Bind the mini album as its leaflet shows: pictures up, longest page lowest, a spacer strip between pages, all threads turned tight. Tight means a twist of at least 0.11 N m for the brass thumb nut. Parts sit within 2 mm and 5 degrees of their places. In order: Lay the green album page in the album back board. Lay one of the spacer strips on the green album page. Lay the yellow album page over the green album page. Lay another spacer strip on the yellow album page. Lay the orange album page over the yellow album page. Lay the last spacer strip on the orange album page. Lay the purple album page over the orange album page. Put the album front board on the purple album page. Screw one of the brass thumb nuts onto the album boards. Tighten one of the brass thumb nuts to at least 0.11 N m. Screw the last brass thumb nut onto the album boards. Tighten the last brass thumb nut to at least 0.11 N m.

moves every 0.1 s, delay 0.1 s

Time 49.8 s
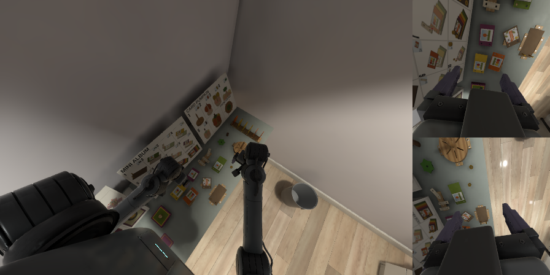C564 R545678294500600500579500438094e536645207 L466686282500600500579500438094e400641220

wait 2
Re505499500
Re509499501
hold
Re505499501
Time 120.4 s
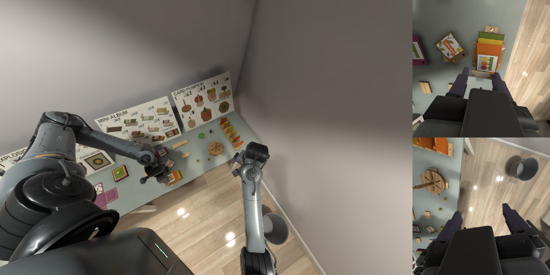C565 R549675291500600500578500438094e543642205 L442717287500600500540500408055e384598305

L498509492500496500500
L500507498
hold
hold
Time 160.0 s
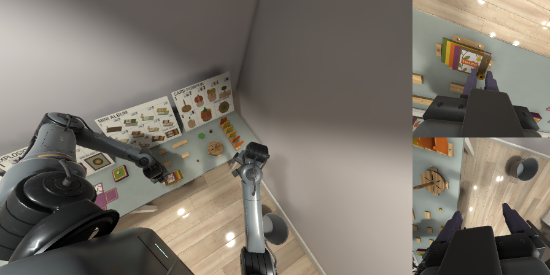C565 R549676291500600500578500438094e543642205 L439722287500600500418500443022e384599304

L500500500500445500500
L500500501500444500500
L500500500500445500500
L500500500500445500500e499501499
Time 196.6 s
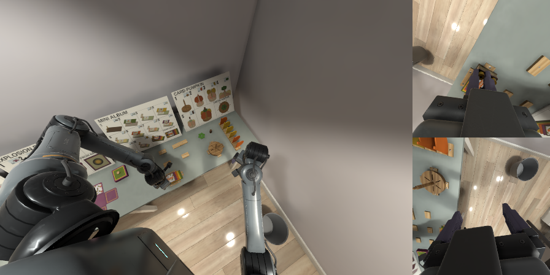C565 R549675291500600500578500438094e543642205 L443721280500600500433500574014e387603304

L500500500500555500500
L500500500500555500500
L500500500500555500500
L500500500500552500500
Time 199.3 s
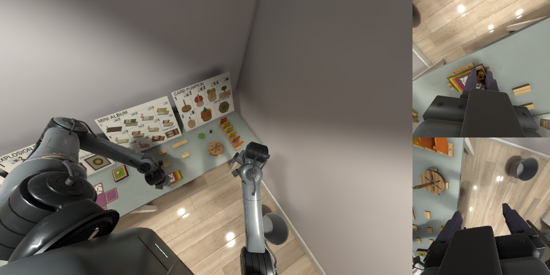C565 R549676291500600500578500438094e543642205 L443721280500600500400500503022e385603302

L500500500500445500500e498501497
L500500500500445500500
L501500500500445500500
L500500499500445500500
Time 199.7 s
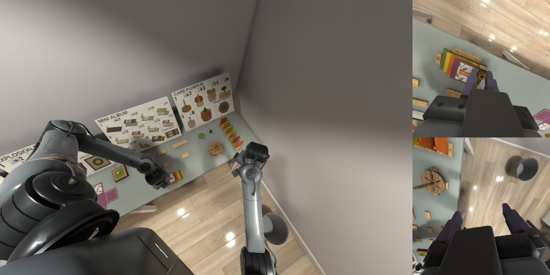C563 R544678299500600500578500438094e538645212 L438724287500600500431500427022e379607308

L500500500500445500500
L500500500500444500500
L500500500500444500500
L500500500500445500500e498502496
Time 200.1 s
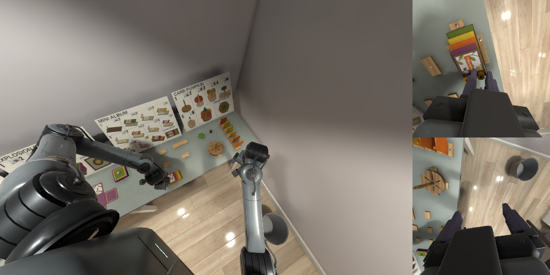C563 R544678299500600500578500438094e538645212 L438724287500600500509500400022e377608305

L500500500500445500500
L500500500500445500500
L500500499500445500500
L500500500500445500500
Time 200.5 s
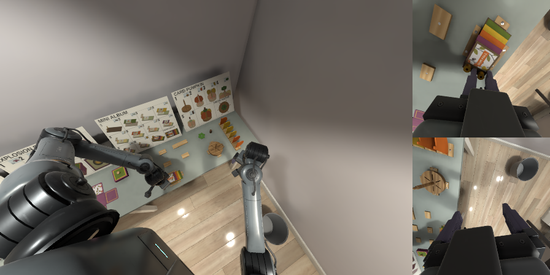C563 R544678299500600500578500438094e538645212 L438724287500600500580500441022e376609303

L500500501500445500500
L500500500500448500485
L500500500500468500500e499501498
L500500500500489500500
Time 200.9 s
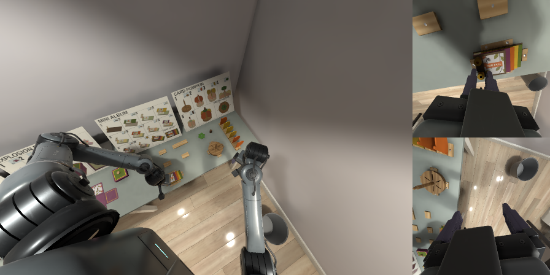C563 R544678299500600500578500438094e538645212 L438724287500600500599500514022e374611299

hold
hold
hold
L500500501500504500500
L500500501500524500500
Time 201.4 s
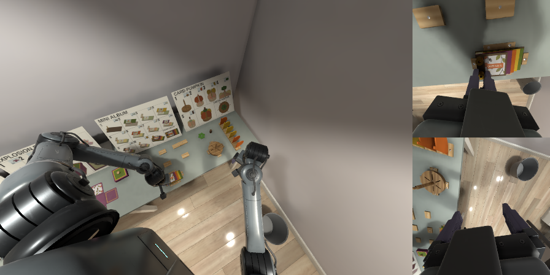C565 R549676291500600500578500438094e543642205 L443722279500600500598500518014e379608291

L500500501500545500500
L500500501500554500500
L500500501500555500500
L500500501500555500500
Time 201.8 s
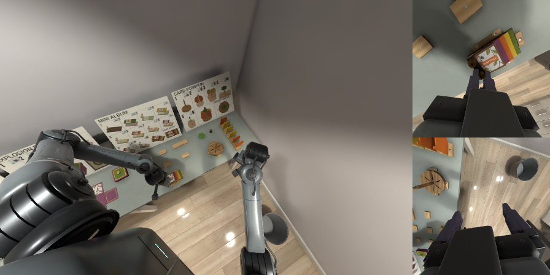C565 R549676291500600500578500438094e543642205 L443722279500600500593500462014e380607294

L501500500500555500500
L501500500500555500500
L501500500500555500500
L500500501500555500500
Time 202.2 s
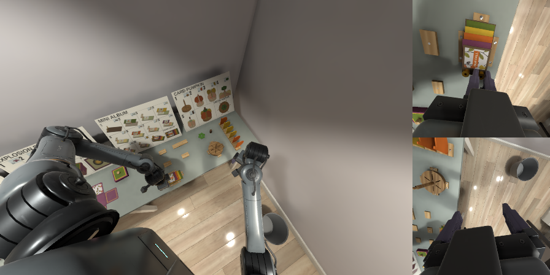C565 R549676291500600500578500438094e543642205 L443722279500600500534500406014e381606296

L500500501500556500500e505496509
L500500500500556500500
L501500500500555500500
L501500500500555499500
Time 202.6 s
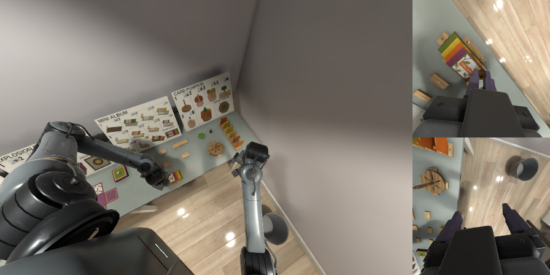C565 R549676291500600500578500438094e543642205 L443721280500600500461500408014e383605299

L500500500500555499500
L500500500500555500500
L500500500500556500500
L500500499500556500500
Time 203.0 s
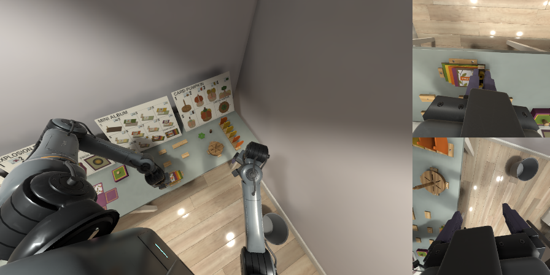C565 R549675291500600500578500438094e543642205 L443722280500600500403500478014e385604301

L500500499500555500500
L500500500500555500500
L500500500500555500500e506496508
L500500500500555500500
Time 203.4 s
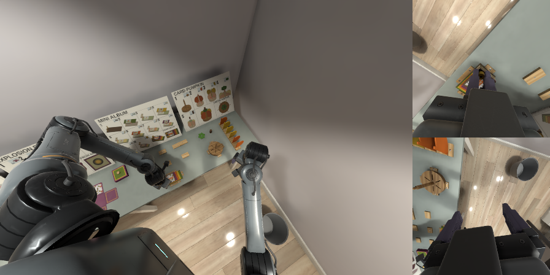C565 R549675291500600500578500438094e543642205 L443722280500600500419500558014e386603303

L500500500500555500500
L499500500500556500500
L499500500500556500500
L500500500500555500500
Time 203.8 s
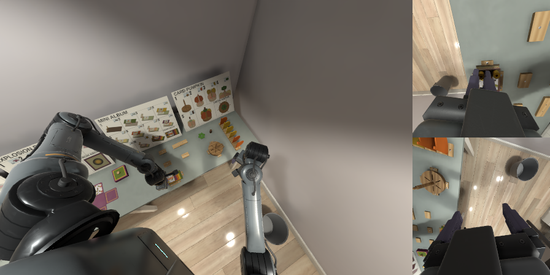C565 R549675291500600500578500438094e543642205 L443722279500600500490500599014e389602306

L500500500500551500500
L500500500500532500500
L500500501500511500500
hold
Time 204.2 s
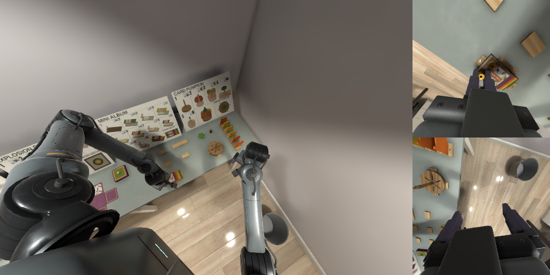C565 R549675291500600500578500438094e543642205 L443722279500600500556500583014e390601308

hold
L500500501500500500510
L500500501500500500508
hold
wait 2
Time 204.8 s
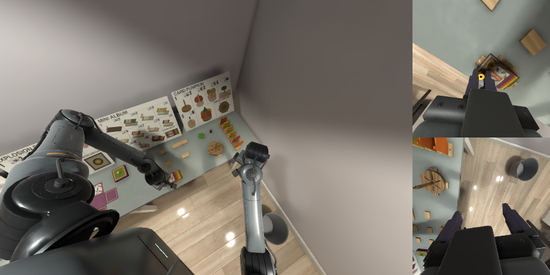C565 R549675291500600500578500438094e543642205 L443722280500600500557500582022e390601308

L500500499
L500500499500487500500
L500500499500465500500
L499500499500450500500
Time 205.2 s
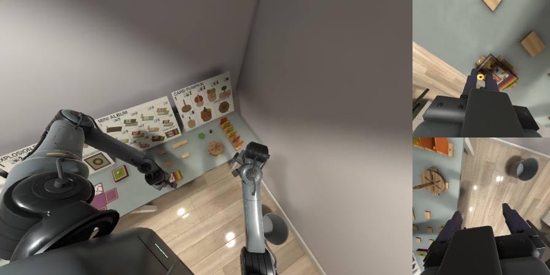C565 R549675291500600500578500438094e543642205 L443722280500600500550500586022e390601307

L500500500500445500500
L500500500500445500500
L500500501500445500500
L500500500500445500500e498501498
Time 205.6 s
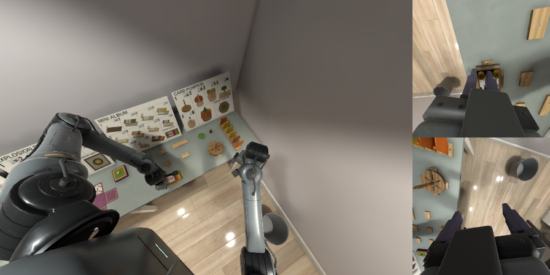C565 R549675291500600500578500438094e543642205 L443722279500600500473500596022e388602305

L500500500500444501500
L501500501500444500500
L500500500500445500500
L499500500500445500500
